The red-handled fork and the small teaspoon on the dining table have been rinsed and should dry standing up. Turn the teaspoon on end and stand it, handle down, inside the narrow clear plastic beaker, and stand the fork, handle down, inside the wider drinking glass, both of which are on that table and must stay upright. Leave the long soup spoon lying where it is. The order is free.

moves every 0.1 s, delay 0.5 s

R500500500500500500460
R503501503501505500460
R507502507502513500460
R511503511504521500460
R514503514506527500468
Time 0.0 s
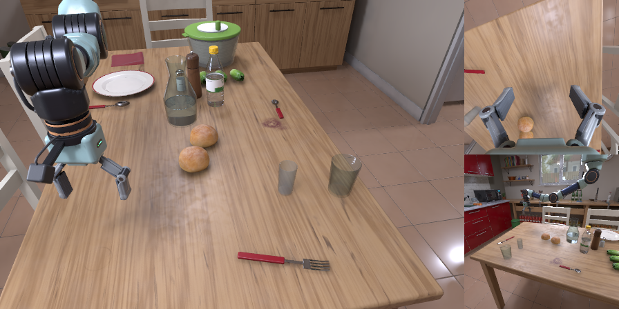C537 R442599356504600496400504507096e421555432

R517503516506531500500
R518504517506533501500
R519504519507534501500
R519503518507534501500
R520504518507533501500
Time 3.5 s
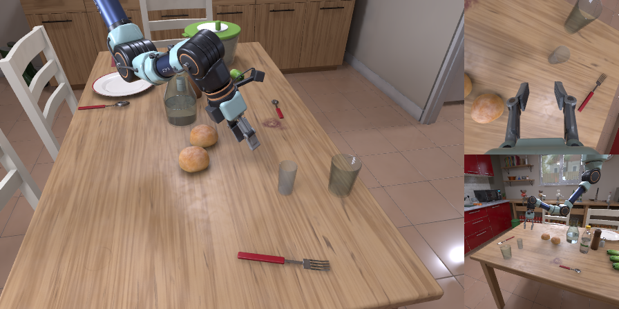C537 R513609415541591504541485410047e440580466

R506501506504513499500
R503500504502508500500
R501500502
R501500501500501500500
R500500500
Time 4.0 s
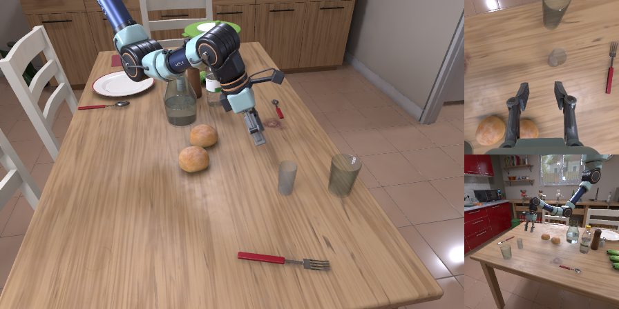C537 R520609421540591495491499400047e442582471

hold
hold
hold
B500496500
B500487500
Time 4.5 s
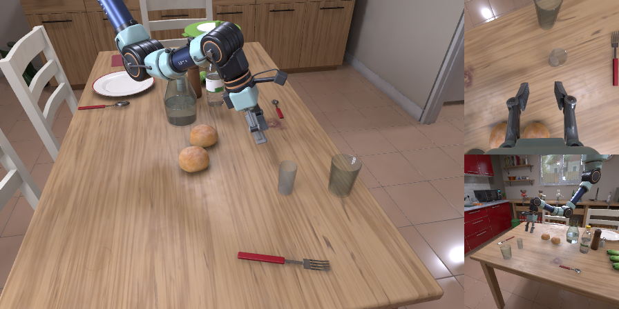C537 R520609422540591494485500401047e442583472

B500475500
B500464501
B499453501
B499445500
B500440500
B500437501
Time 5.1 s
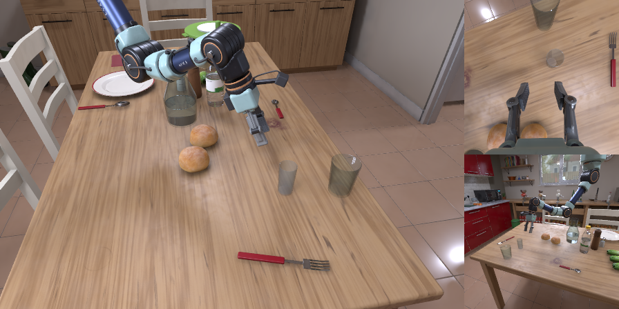C537 R522609415540591494485500401047e443583467

B499438501
B499440501
B500444501
B500452501
B500461500
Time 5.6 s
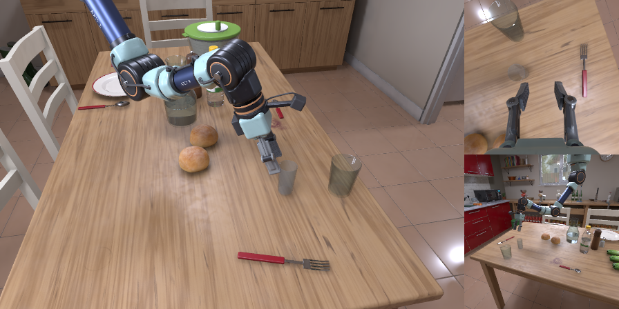C537 R527609387540591494485500401047e448583437

B500473500
B500485500
hold
hold
hold
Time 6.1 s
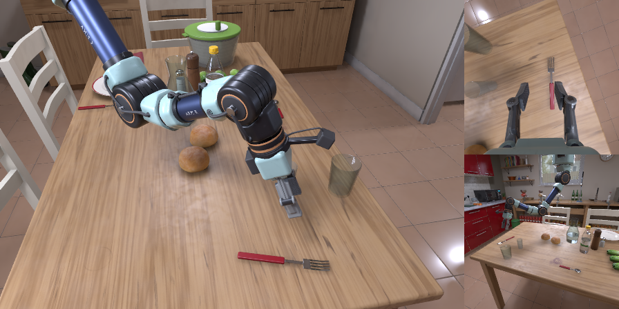C537 R532609359540591494486500401047e454583409

hold
hold
hold
R500504500e500504500
R500512500e500512500
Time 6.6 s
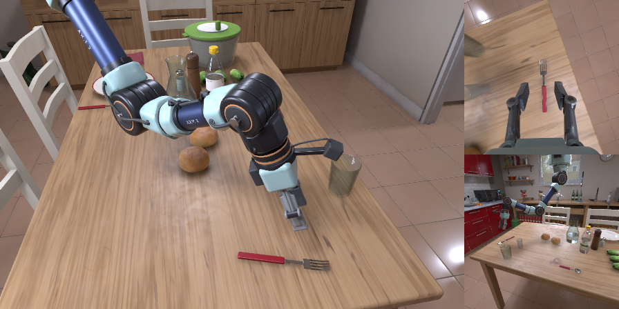C537 R533609356540591494486500401047e454583405

R500520500e500519500
R500524500e499522501
R500525500e499522501
R500522500e499521500
R500519500e500520500
R500513500e501518499
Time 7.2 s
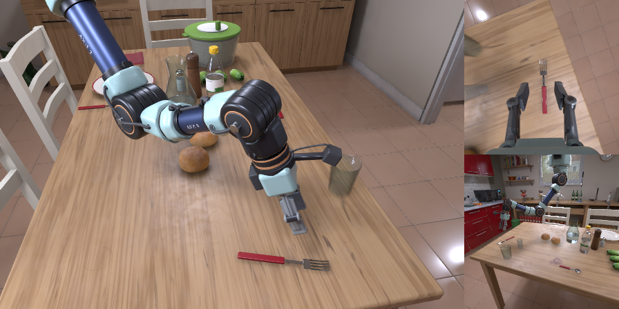C537 R533614356540591494486500401047e454587405

R500506500e501511499
hold
hold
hold
hold
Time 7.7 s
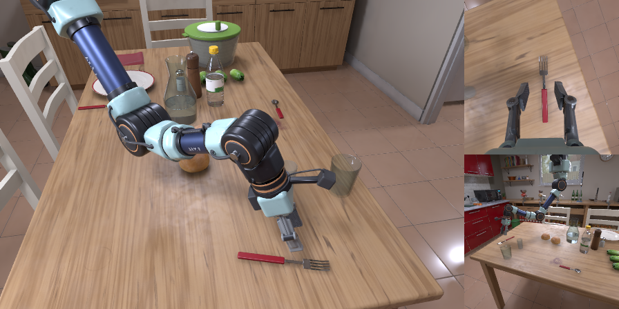C537 R533626356540591494486500401047e454599406

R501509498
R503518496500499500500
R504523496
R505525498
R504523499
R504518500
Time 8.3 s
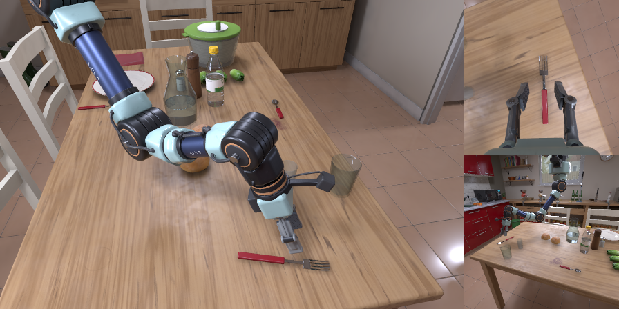C537 R533626356540591494486500401047e454599405

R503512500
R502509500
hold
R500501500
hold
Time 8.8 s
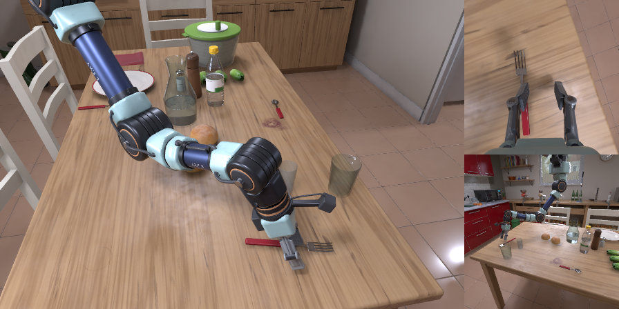C537 R535639354540592495487500401047e454600406

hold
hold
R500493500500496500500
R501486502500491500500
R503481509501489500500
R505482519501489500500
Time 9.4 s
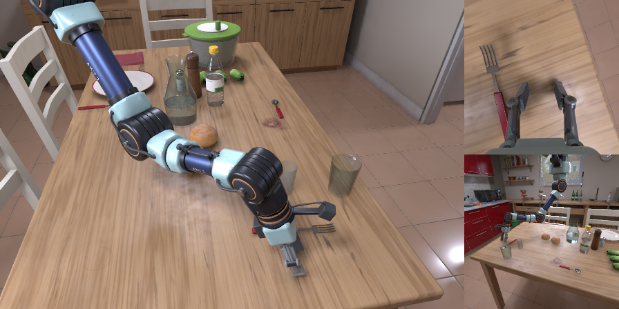C537 R536642354540591494487500401047e454600406

R509487528500492500500
R511495533500496500500
R510499532
R508500526
R506500520
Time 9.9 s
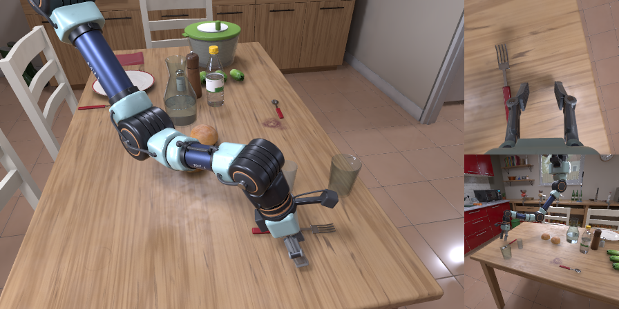C537 R537634358541591501502500400047e455599405

R504501514
R502500507
R501500503
hold
hold
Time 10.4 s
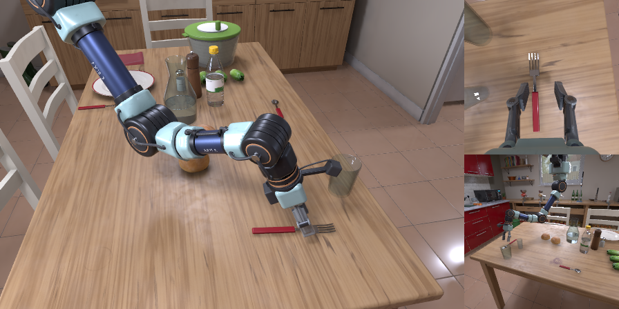C537 R542633374541591502505500400047e456601412

hold
R502507501
R503514502
R503516501
R503515500
R503511500500501500500
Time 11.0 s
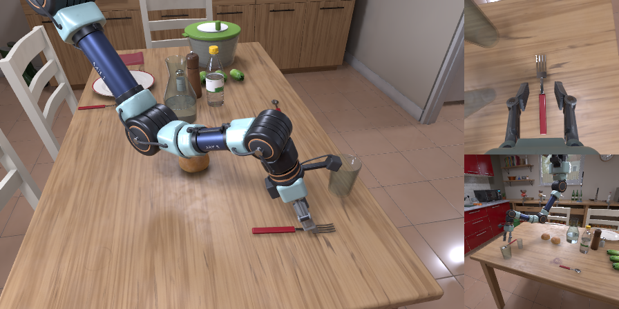C537 R542633376541591502505500400047e456602413

R502508501
R501504501500500500500
R500501500
hold
hold
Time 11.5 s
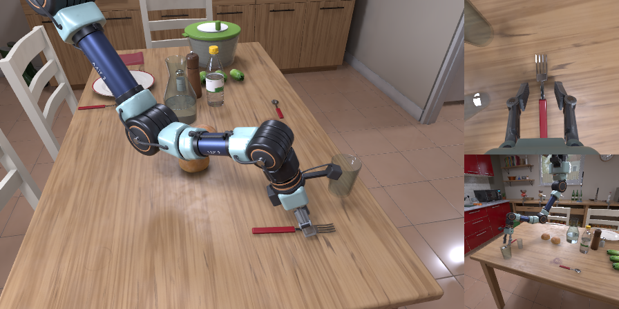C537 R544640376541591502505500400047e456602414

hold
R500500500500500500460
R500500500500500500460
R500500500500500500460
R500500500500500500465
hold
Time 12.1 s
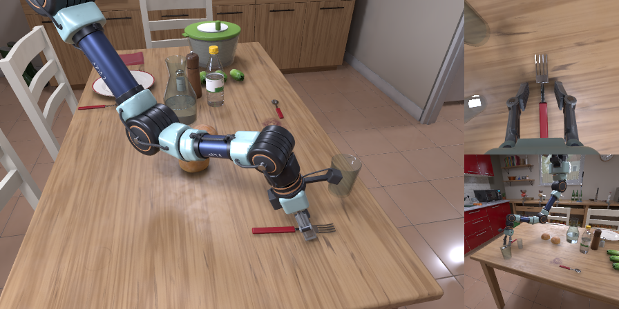C537 R544642376541591502504500400047e456602414

hold
hold
hold
hold
hold
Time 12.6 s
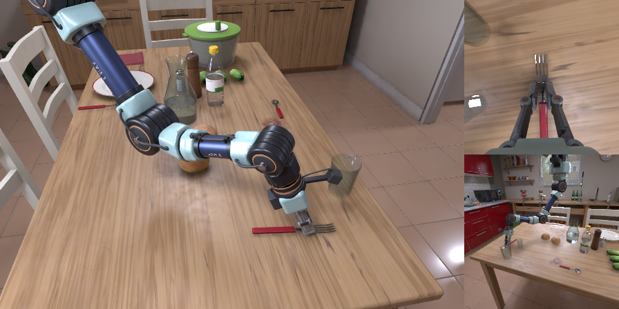C537 R544642376541591502504500400006e456602414

R499489499500500501500
R500478499
R506469504502498497500
R511464510504495492500
R515464513505492489500
R518469514506491488500
R519472514507491487500
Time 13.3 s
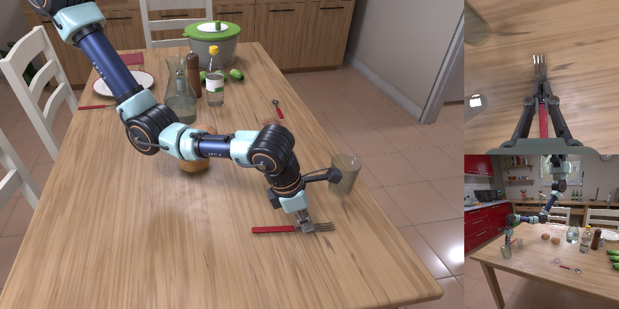C537 R544638376540592502504500400006e457601413

R518474515507491486500
R517476515507491486500
R517476515507491485500
R516476515506491485500
R516475516507491486500
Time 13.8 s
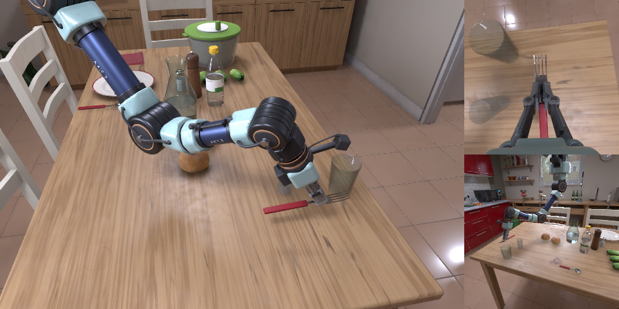C537 R553619383556581516519507402006e459599411

R516476516507492486500
R515476516507492486500
R515476517507491485500
R514476516506492485500
R513477518507492486500
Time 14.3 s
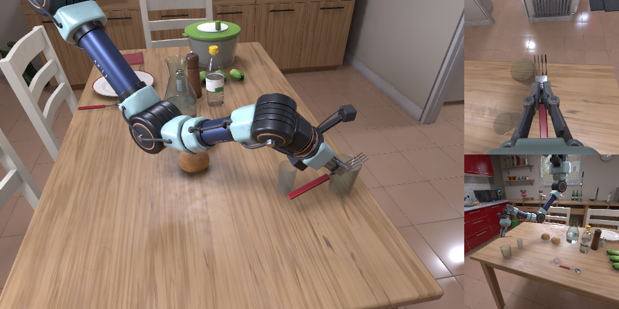C537 R561607391570564534535510407006e461597409

R513477518507492486500
R513478518507493485500
R512481518506493486500
R511485519506493486500
R511488518507494487500
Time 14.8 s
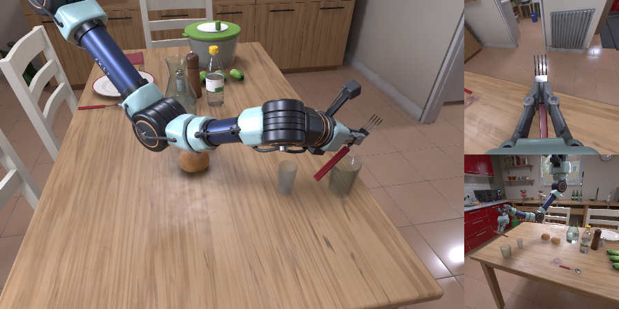C537 R570592401576536553554509416006e463595408

R508497516506496489500
R506505514505497491500
R503512508503498495500
R501514502
R499509500
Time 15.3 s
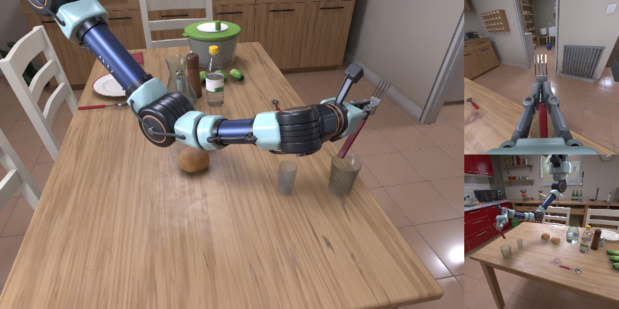C537 R576583410575511565565503425006e468591409

hold
hold
hold
R500510499
R499521498499500499500
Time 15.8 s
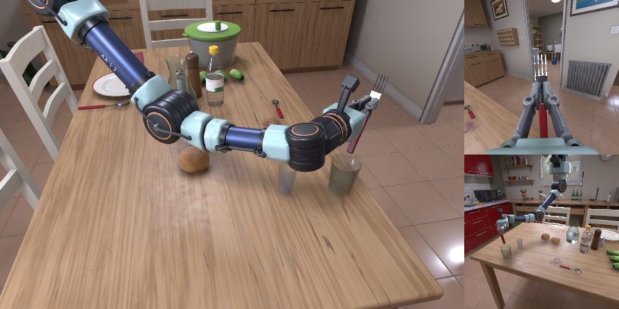C537 R578587415573499569569501427006e468591411

R497528498
R497532497
R497534497
R498532497
R498528497
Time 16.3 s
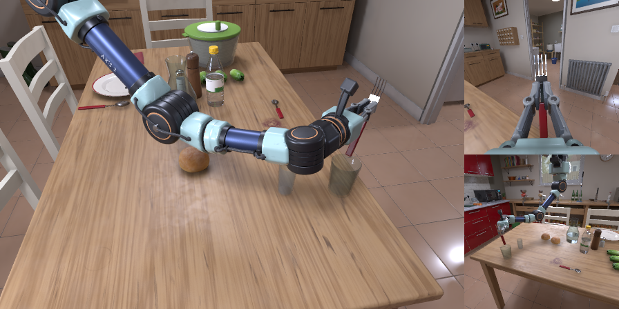C537 R578592414573499569569500427006e468592410

R499521498
R499516499
R499511499
R499506499
R500502500
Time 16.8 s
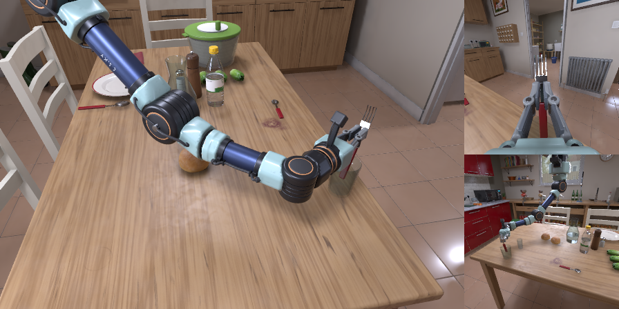C537 R576608413573499569569499427006e470589409

hold
hold
R500500500500500500540
R500500500500500500540
R500500500500500500540
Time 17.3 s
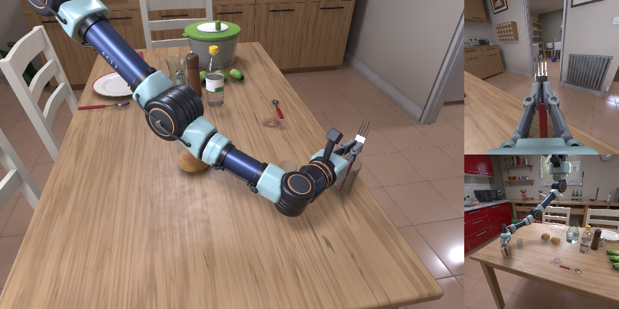C537 R576614412573499569569499427006e471587407

hold
hold
hold
hold
hold
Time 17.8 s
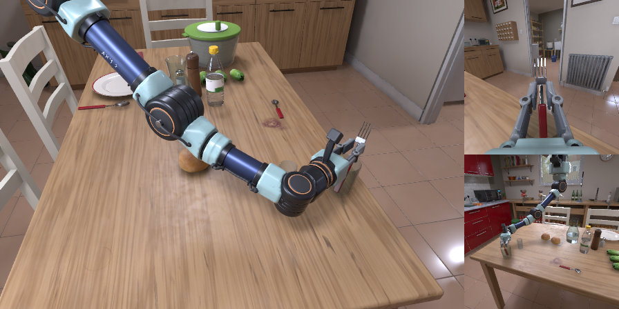C537 R576614412573499569569499427035e471587407

R493494492
R485486483
R478477479
R477466481500499499500
R481458486500497499500
R487452491499495498500
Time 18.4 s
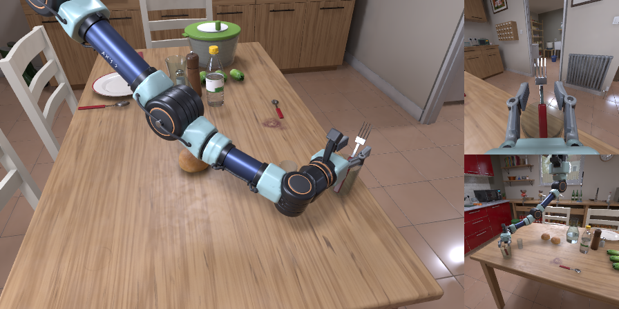C537 R575613411573499569569499427047e470588407

R492449501496493498500
R493450511494491499500
R492455522492489501500
R489464532489488503500
R491482541487489504500
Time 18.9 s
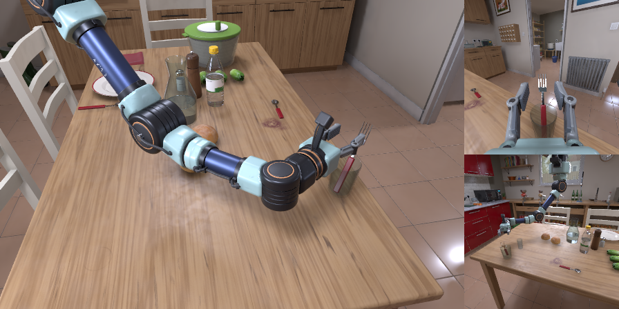C537 R564594402570500571571498430047e461595406

R493497547487489504500
R495508550487489504500
R496515550487490505500
R497519549487491505500
R497521547488491505500
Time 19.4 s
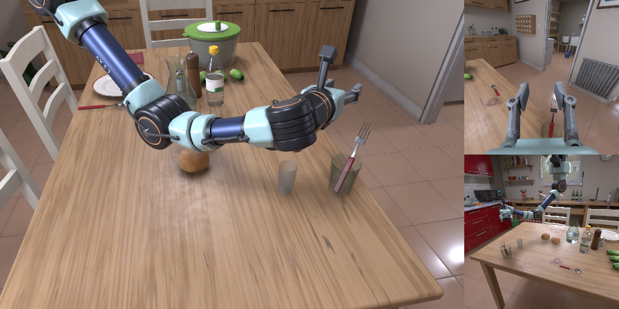C537 R560574416556517581583489445047e466591407

R497523548488491505500
R497524546488492504500
R496524547488492504500
R495524546488493505500
R495524547488493505500
